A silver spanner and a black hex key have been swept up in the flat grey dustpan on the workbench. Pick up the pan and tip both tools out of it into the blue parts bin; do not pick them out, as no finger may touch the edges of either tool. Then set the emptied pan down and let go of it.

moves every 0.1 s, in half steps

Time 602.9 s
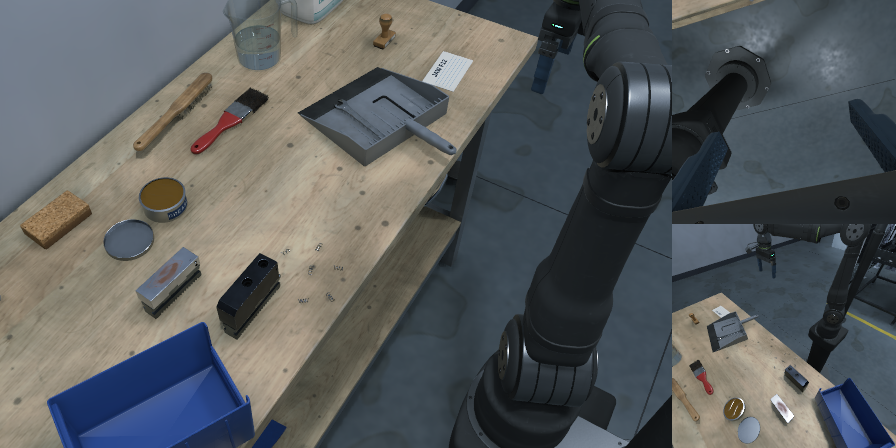C551 R595672478500600500554500584110

R500500500500500500495
R493504503502500502500
R484512507503502505490
R468528519504506509500
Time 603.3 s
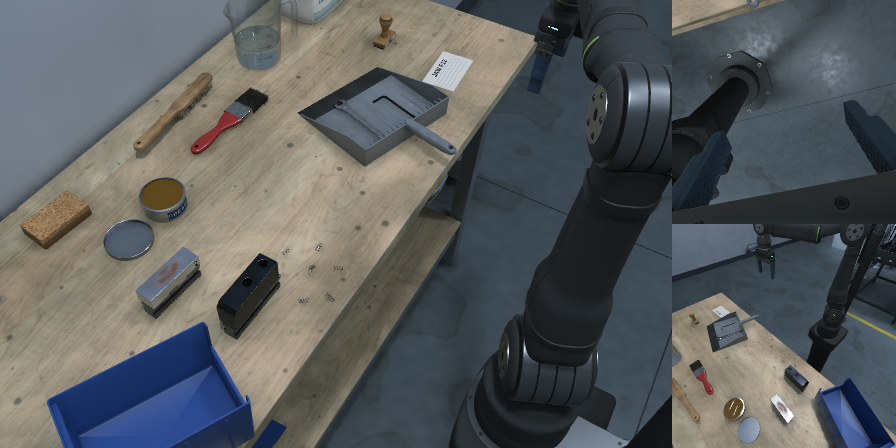C551 R593674479498600502555500584100

R450546529508508514493
R435560535511510516500
R428566538515512519495
R427570542517514519500
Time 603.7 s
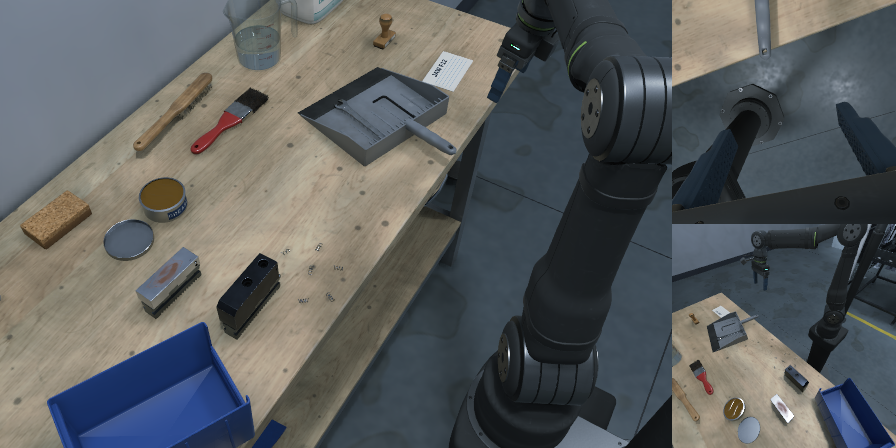C551 R579687487486598511561500579090

R429572542517514519495
R430574540516512521500
R434576539519512520495
R438580539519514520500
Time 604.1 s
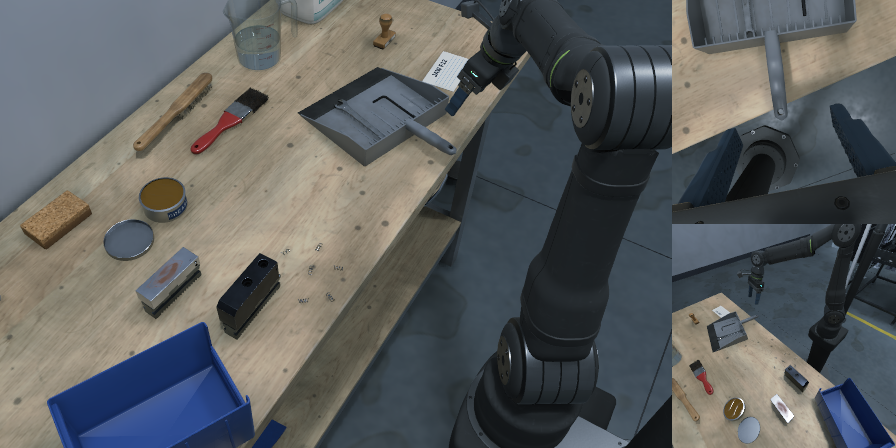C551 R564704496474593525569500573080

R442584538519514520495
R453582532519512518500
R463576526518510515495
R478558518512508510500
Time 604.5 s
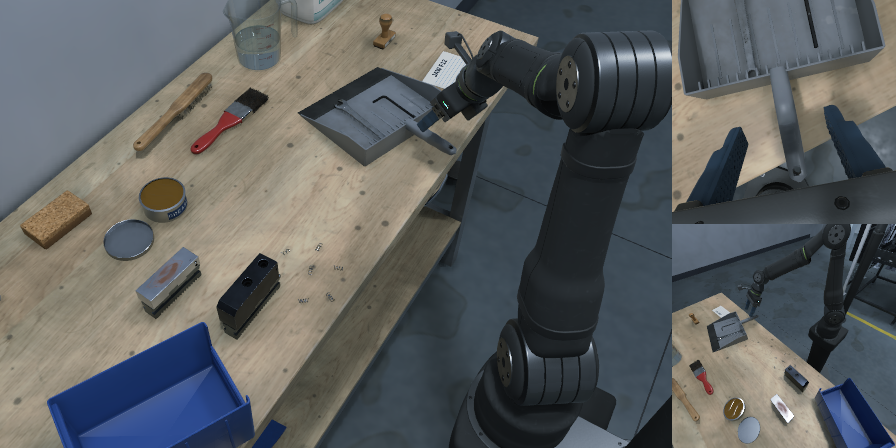C551 R555720502466586538575500567070

R488540510509506508500
R495522505
hold
hold
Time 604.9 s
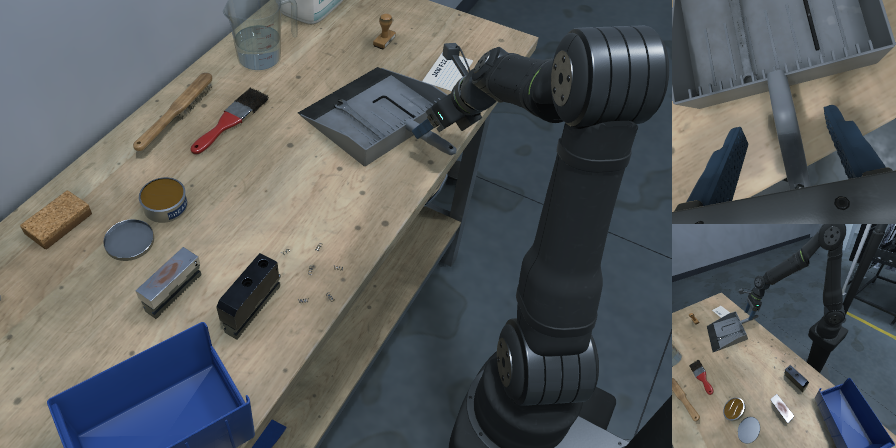C551 R554724503465584541576500565070

R500500500
R495512507
R487528516
R477546524
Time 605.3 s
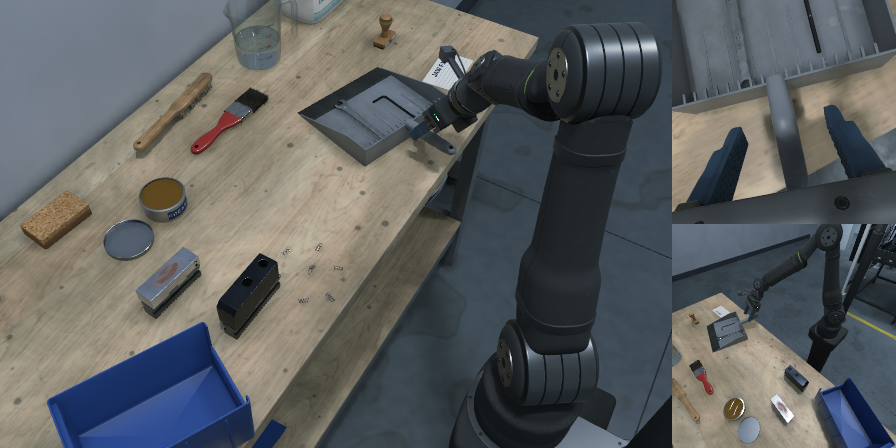C551 R552728505465584541576500565070

R474556530500500500490
R477556528
R480546523502500500480
R485532516
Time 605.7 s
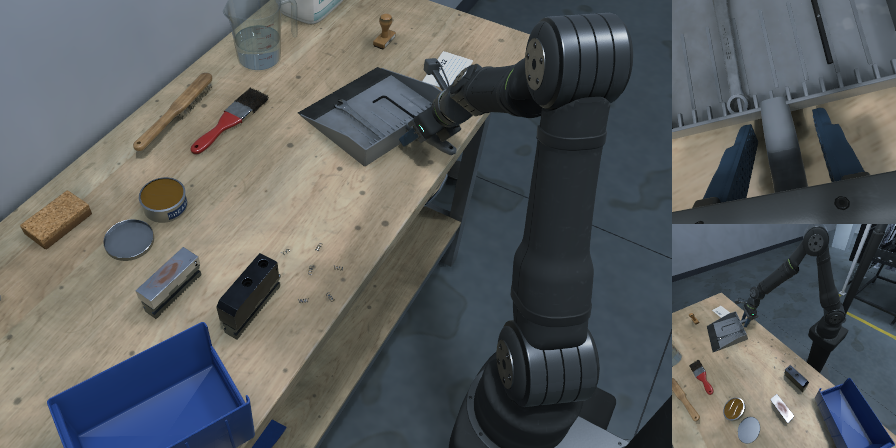C551 R547739511465584541576500565050

R492520509
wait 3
R500500500500500500460
R500500500500500500460
R500500500500500500460
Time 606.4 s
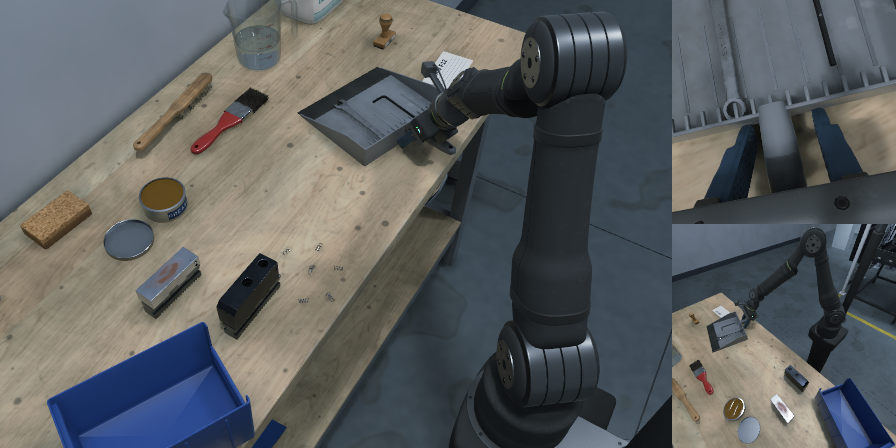C551 R546741512464584541576500565050

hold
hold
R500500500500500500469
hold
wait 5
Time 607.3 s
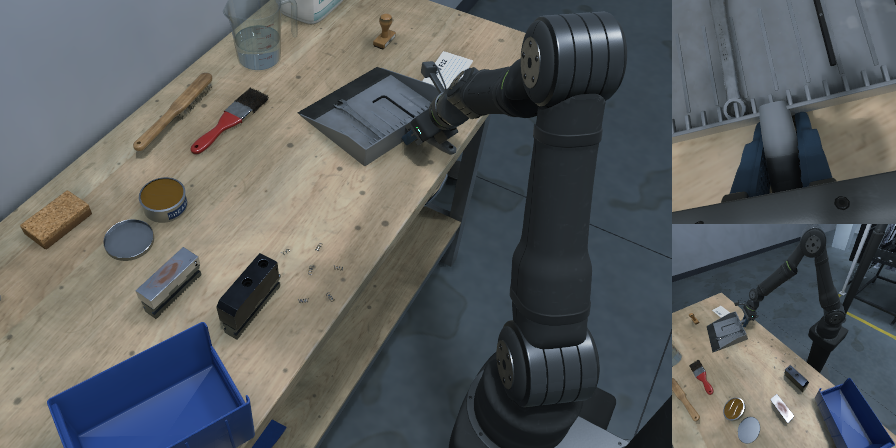C551 R546741512464584541576500565022

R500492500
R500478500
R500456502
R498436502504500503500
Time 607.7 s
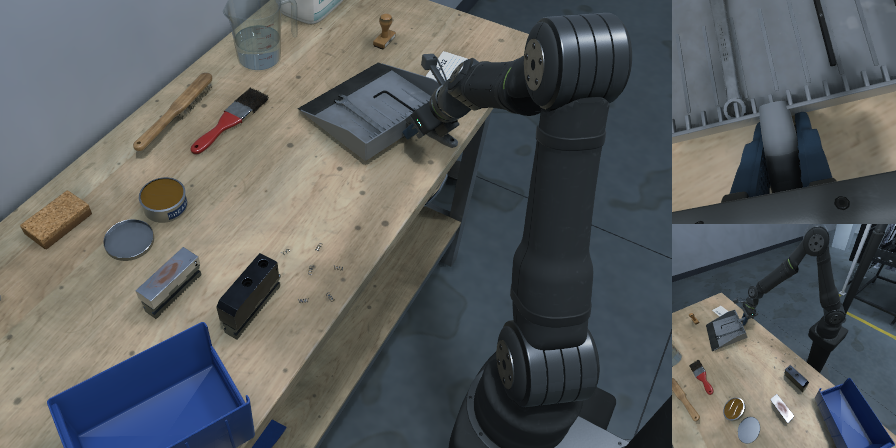C551 R546735512465584541576500565022

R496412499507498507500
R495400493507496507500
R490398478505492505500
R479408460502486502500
